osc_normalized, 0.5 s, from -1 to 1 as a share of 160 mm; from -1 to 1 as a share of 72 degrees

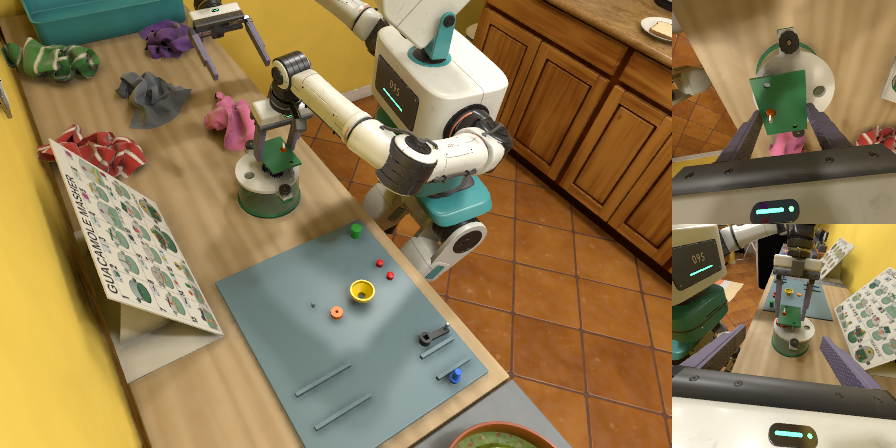R 464 -215 242, -16 89 -43, 98 17 0, 128. L 449 -6 140, 8 -28 -96, 99 15 4, 75. Base. Camera 696 851 893, -29 -59 -75, -92 39 6

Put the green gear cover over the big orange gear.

[0.000, 0.000, 0.000, 0.000, 0.000, 0.000, -1.00, 0.001, -0.001, 0.000, -0.004, -0.001, 0.001, -0.02, 0.000, 0.000, 0.000]
